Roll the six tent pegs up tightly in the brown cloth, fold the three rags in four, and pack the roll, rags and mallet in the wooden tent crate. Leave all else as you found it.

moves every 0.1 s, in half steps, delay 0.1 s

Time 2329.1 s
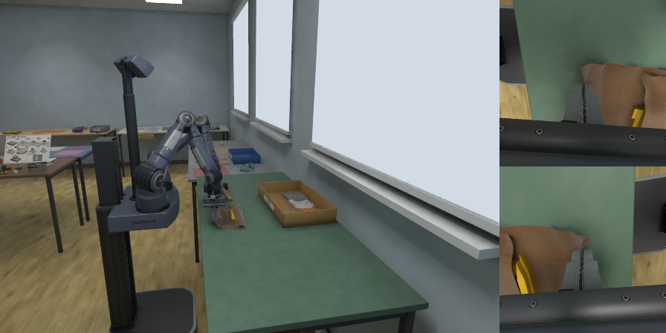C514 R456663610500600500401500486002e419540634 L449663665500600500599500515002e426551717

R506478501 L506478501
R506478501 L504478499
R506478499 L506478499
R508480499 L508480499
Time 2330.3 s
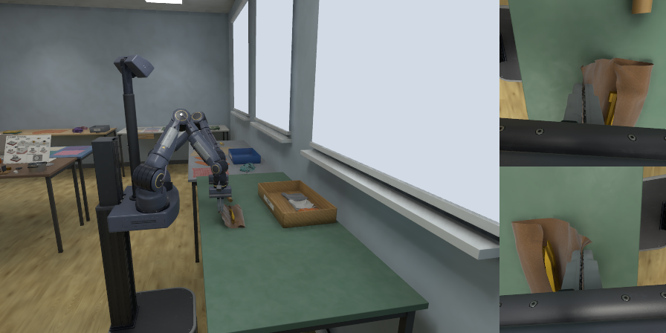C514 R464651611500600500401500486002e414537634 L456651666500600500599500515002e422546719

R516486501 L516486501
R516488501 L518488501
R518490501 L518490501
R518492501 L518492501
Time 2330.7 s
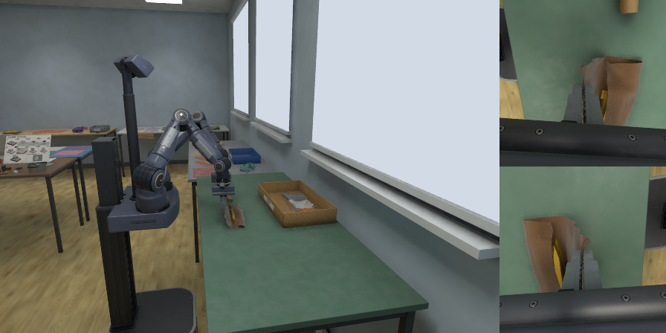C514 R468648612500600500401500486002e414537634 L460648667500600500599500515002e421546719

R520492502 L520492502e505512507
R520492502 L520492502
R520492502 L520492502
R520490502 L518490501
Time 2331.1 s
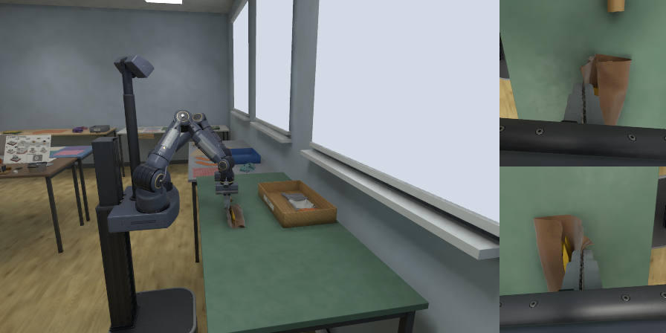C514 R473647612500600500401500486002e416538635 L465647668500600500599500515002e422548720

R518492501 L518492501
R510494500 L510494502
hold
L498498500
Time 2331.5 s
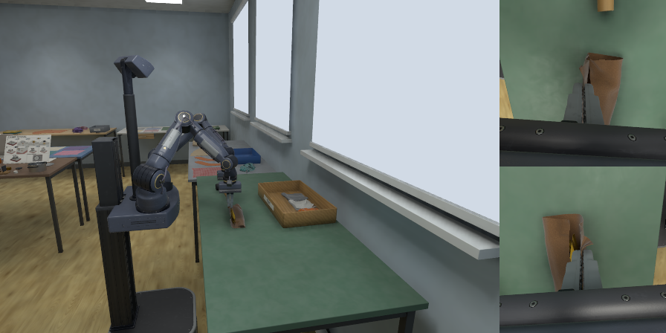C514 R476646613500600500401500486002e417539635 L468646668500600500599500515002e423549719

hold
hold
hold
R504500501 L504500499
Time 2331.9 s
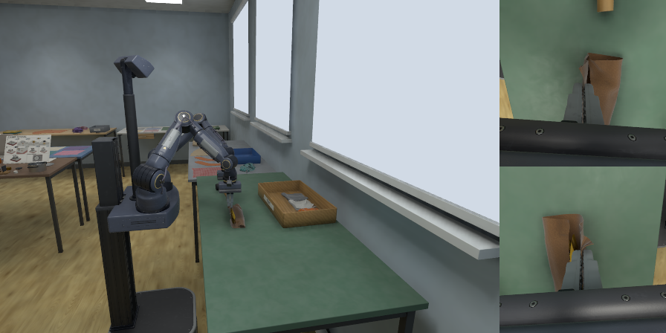C514 R476645613500600500401500486002e417539635 L468646668500600500599500515002e423549719

R512502502 L510502500
R514502501 L514502501
R514502501500498500500 L516502501498500498500
R512502502 L514500501
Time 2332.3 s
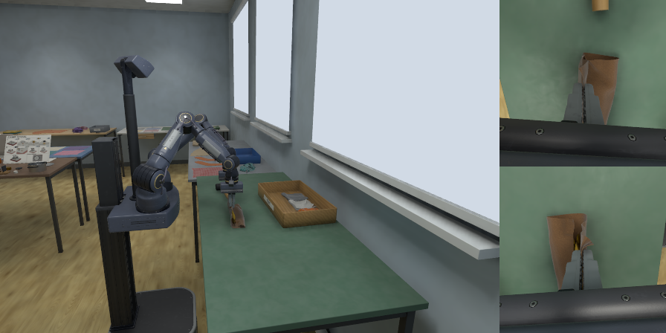C514 R478646613500600500401500486002e419540635 L471646668500600500599500515002e424550719

R512502502 L514502503
R512502500 L512502502500502502500
R514504501500500502500 L512504500
R512504502499500504500 L512504500499500504500
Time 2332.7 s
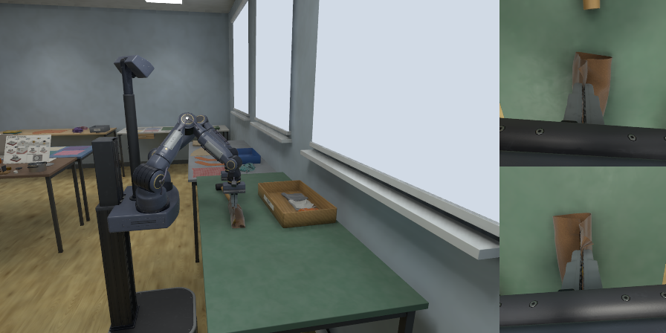C514 R482647614499600500401499485002e421542635 L474647669500600499599501514002e426551719

R510504502499500504500 L512504500
R512504500499500504500 L512504500499500504500
R512504500499500504500 L510504500499500504500
R512504500501500504500 L512504500499500504500
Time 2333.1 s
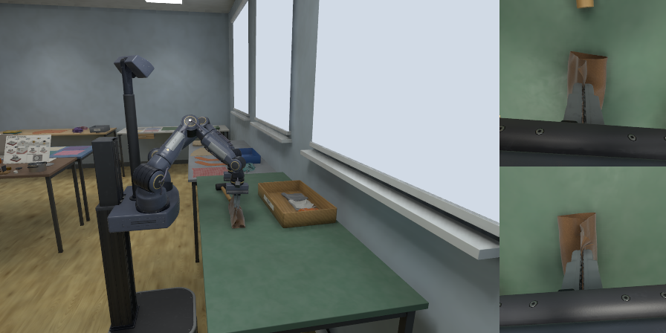C514 R484648614496600499401496485002e425545635 L477648669497600499599503514002e428554719

R512504500499500504500 L512504500501500504500
R510504500499500504500 L510504500501500504500
R510504500499500504500 L510504502499500506500
R510506502499500506500 L510506502499500506500
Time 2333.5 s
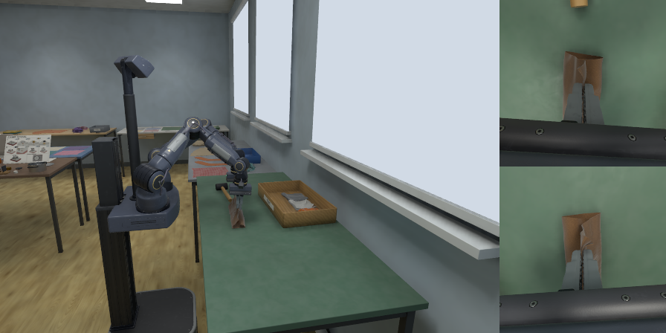C514 R487649615493600499401493485002e428547635 L479649670493600499599507514002e430557717

R510508502499500506500 L510506500499500506500
R510508500501500506500 L508508499499500506500
R508508499501500506500 L508508501499500506500
R508508499499500506500 L508508501499500506500
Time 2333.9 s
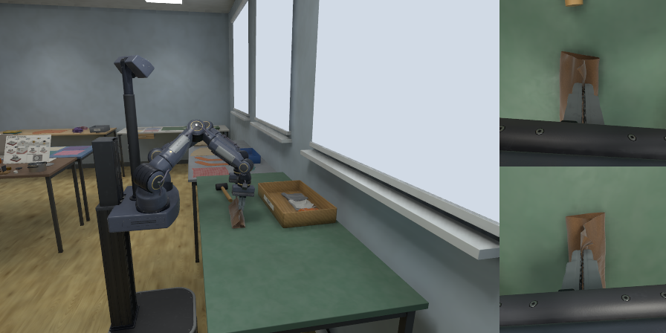C514 R490651615488599498402488485002e432551635 L482651670488599498598512514002e433560717

R508508501499500506500 L510506500499500506500
R510508502499500506500 L510506500499500506500
R508506499499500506500 L508508499499500506500
R504504499499500504500
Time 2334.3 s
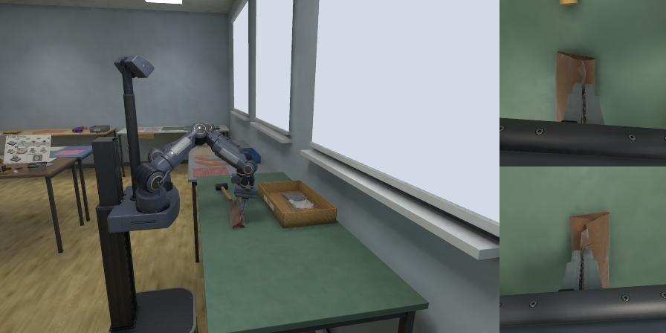C514 R492653616484599497402484485002e436554634 L484653670484599497598516514002e435564715

hold
L498498500
hold
hold
hold
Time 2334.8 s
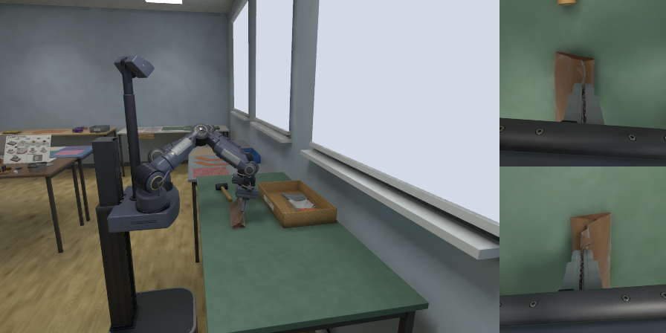C514 R492653615482598497403482485002e437556634 L485653671483599497598517514002e436565715

R502502500500500502500 L500502498501500504500
R504504501499500506500 L504506499501500506500
R506508499499500506500 L506508499499500506500
R504508499501500506500 L506508501499500506500
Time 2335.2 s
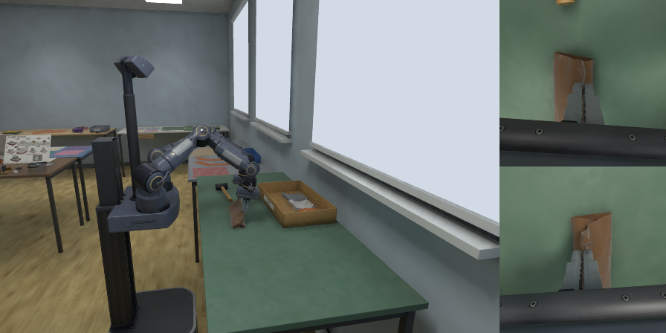C514 R493654616480598497403480485002e438557634 L486654671480598497597520514002e437567714

R504506501501500506500 L504508501499500506500
R504506499499502506500 L504506501501500506500
R506508499499502506500 L504506501501500506500
R506508501499500506500 L504508501499500508500
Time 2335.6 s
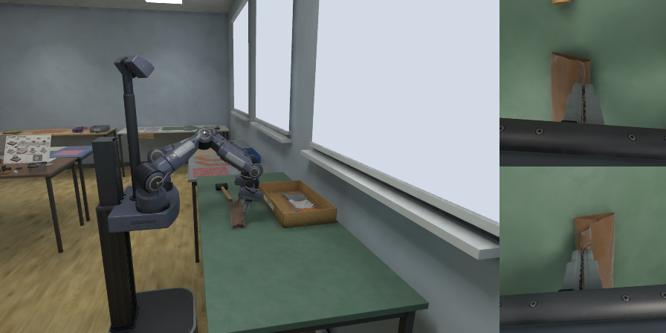C514 R495656616476597496404475486002e442560633 L487656671476597497596525514002e439570712

R506508499499500506500 L506508501499500506500
R504506499499500506500 L506508499499498506500
R504506499499500506500 L504506499499500506500
R502508500499500506500 L502508500501500506500
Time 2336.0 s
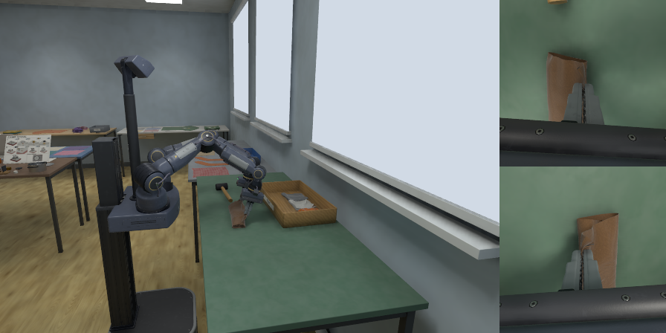C514 R496658616471596496405471486002e445564632 L489658671471596495594529514002e441574710

R502510500499500506500 L504508501501500506500
R502510500501500508500 L502508498499500508500
R504510499501500508500 L502510498499500508500
R502508498499500506500 L502510500499500506500
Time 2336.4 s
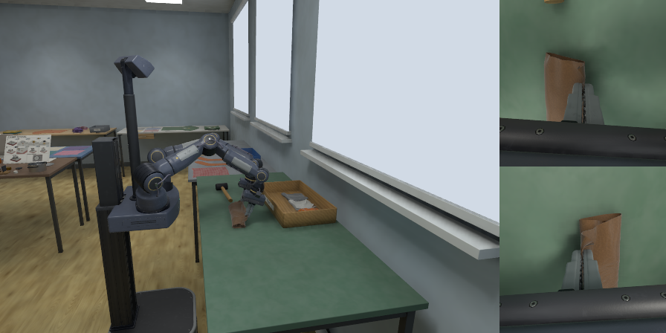C514 R497660616466594495407466487002e448568631 L490660671466594495593535514002e443578708

R502508500499500506500 L502508500499500506500
R502508500499500506500 L502508500499500506500
R504510499499500506500 L502510498499500506500
R502508498499500506500 L502508500499500506500
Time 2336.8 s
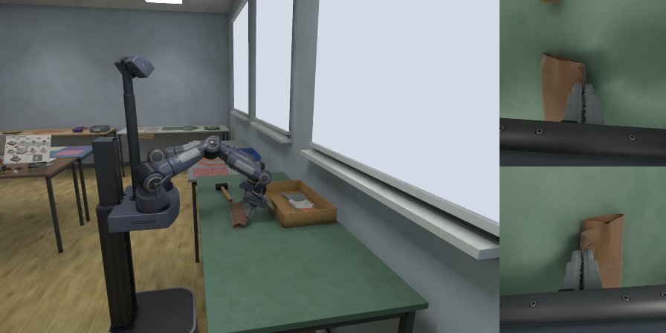C514 R498662616462592494409461487002e451572629 L491662671462592494591539514002e445582705

R500504500 L500504500
L498500500502500502500
hold
L498498500500500500500
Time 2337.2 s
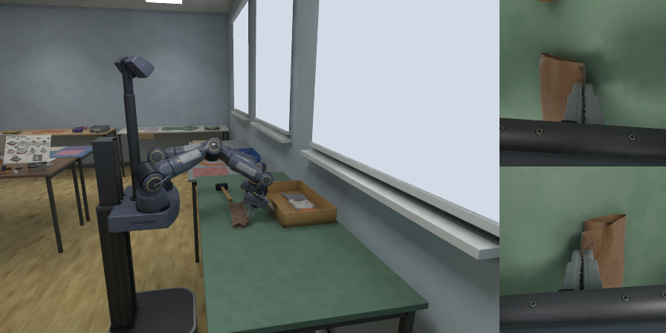C514 R499663616460591494410459487002e452574628 L491663671459591495590541513002e446584703

hold
hold
hold
L498498502
hold
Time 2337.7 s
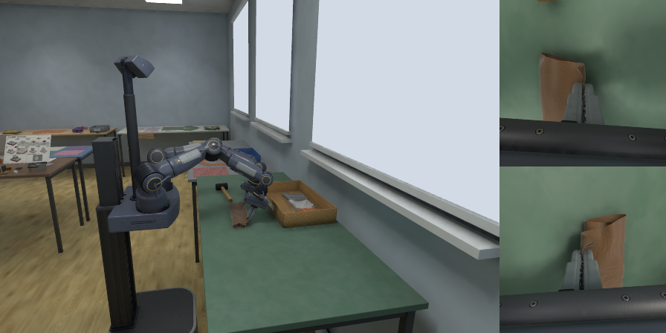C514 R499663616460591494410459487002e452574628 L491663671459591494590541513002e446584703

hold
hold
R498504500 L498504500
R498508500 L498508500
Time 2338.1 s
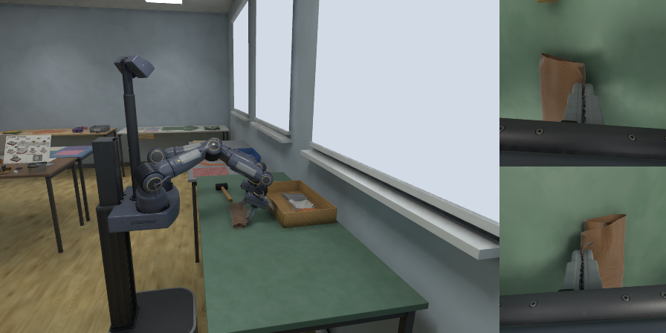C514 R499663616460591494410459487002e452574628 L491663672459591494590541513002e446584703

R500508500 L498510498
R500508500 L498508498
R498508500 L498506500
R498508500 L500506500
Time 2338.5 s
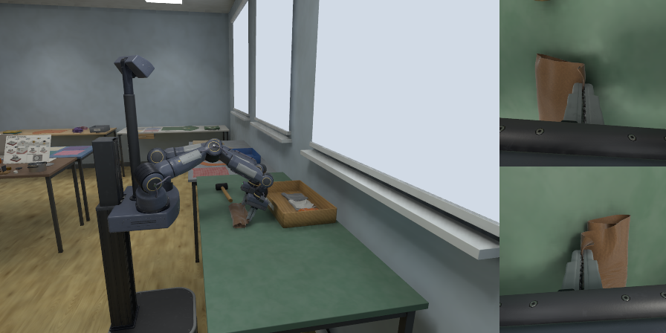C514 R499666616460591494410459487002e453576628 L491666671459591494590541513002e446586703

R498508500500500502500 L500508500
R498508498 L498508498
hold
R498500500 L498500500
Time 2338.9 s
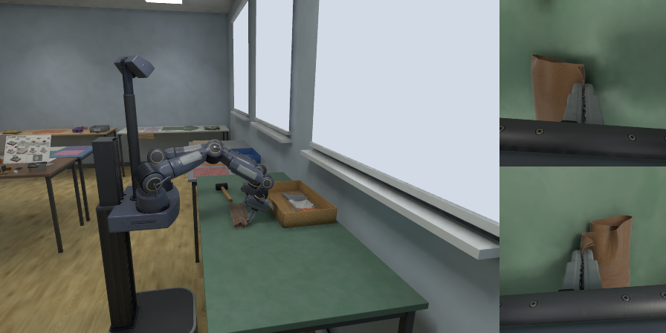C514 R499667616459591494410458487002e454577628 L492668671459591494590541513002e447587702

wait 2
R500498500500500500510 L500498500500500498510
R504498499500500500514 L502498500500500498514
R506496499 L504496501500500500500
R506496501500500500522 L506496499500500500515
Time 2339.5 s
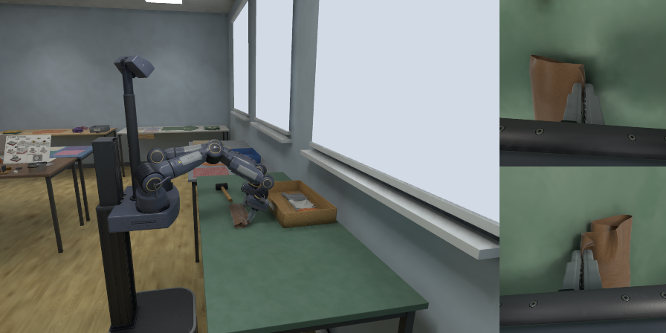C514 R500667617459591494410459487002e454578627 L492667672460591494590540514009e447587702

R506494501 L506494501
R504496501 L506494501
R502496500
hold
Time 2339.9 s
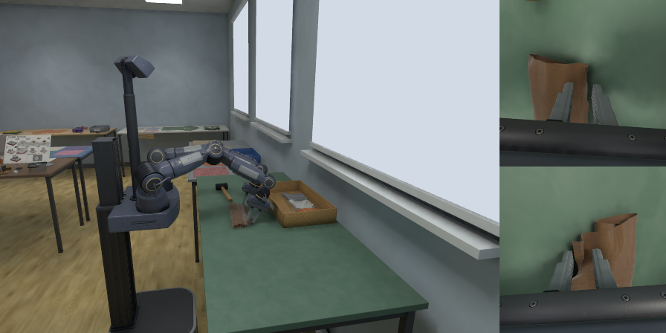C514 R501667617459591494410458487024e455579627 L494667672460591494590541514024e447588701

hold
hold
hold
R500500502502500490500 L500500500501500492500
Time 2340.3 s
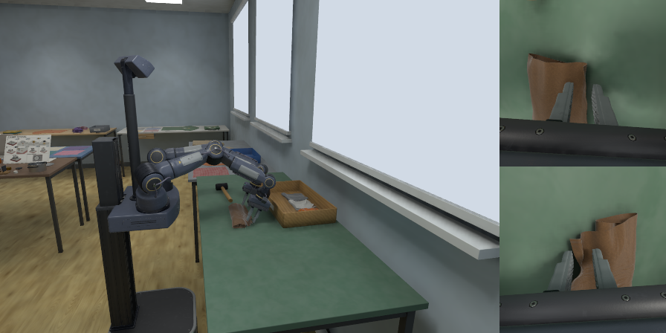C514 R501667617459591494410458487024e455579626 L494667672460591494590541514024e447588701

R501502504503500482500 L504502501503502486500
R501502506504500480500 L504500503501502482500
R503502505503500482500 L504502501501500482500e491486525
R506502503503500484500 L506502501503500484500
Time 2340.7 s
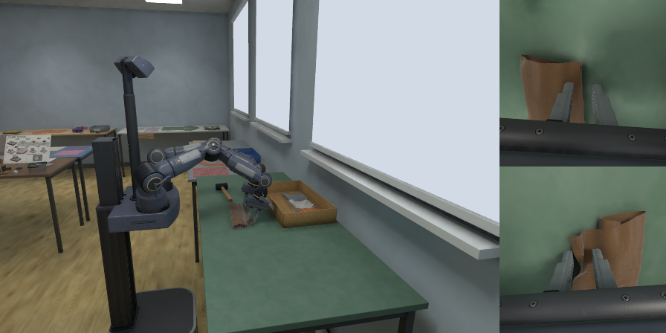C514 R502667618469595496406469486024e452575629 L495667672469595496594531513024e446584704

R509502504503500486500 L508502499503500486500
R512500502502500488500 L510500502502500490500
R513498504502500490500 L512498502501500492500
R513498504501500492500 L514498503499500492500
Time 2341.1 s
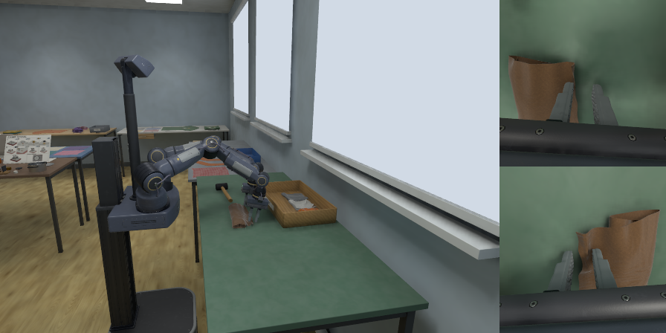C514 R505668619479598498403478486024e449572631 L497668672478597497596523513024e445582707

R514500503501500492500 L514500503501500492500
R514500503501500492500 L514500503501500492500
R514500503499500492500 L514498501501500492500
R516498503499500492500 L514498503501500492500
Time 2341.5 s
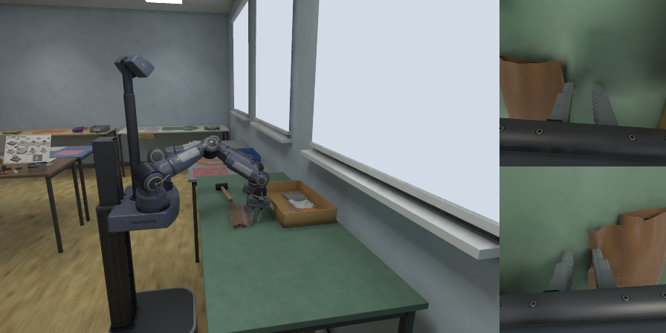C514 R508668620484599498402484485024e449572631 L501668673483599498598517514024e445581706

R514498503501500494500 L514498501501500492500
R514500503501500492500 L512498500501500492500
R514500503501500492500 L512498500501500492500
hold
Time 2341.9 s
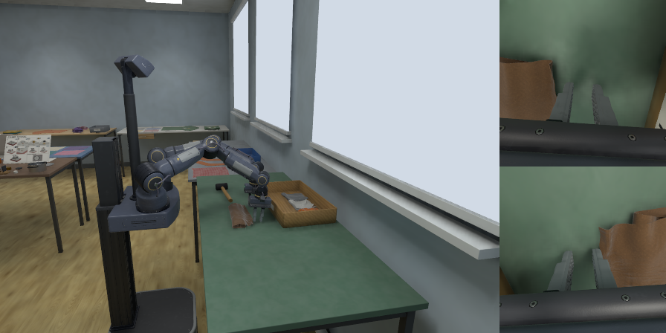C514 R511668620489599499402489485024e449572631 L504668673489599499598511514024e445581706

R502498498
hold
L498500500
R498496500500500498507 L500496500500500500508
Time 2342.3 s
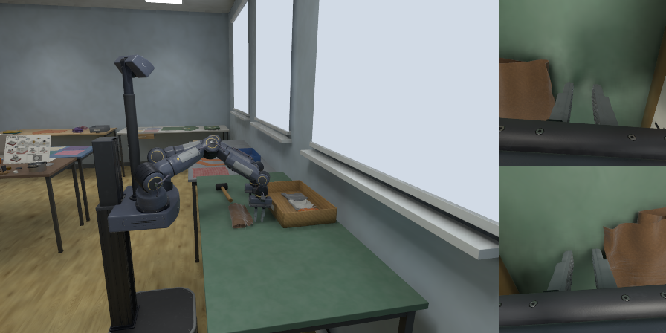C514 R512668620490600499402490485024e449572631 L505668673490599499599510514024e445581706

R500480500501500496500 L502480500499500496500
R502464500501500494514 L502464500499498492514
R494460499501500494500 L496460499501498492500
R486464497501500494516 L488464498501500494521
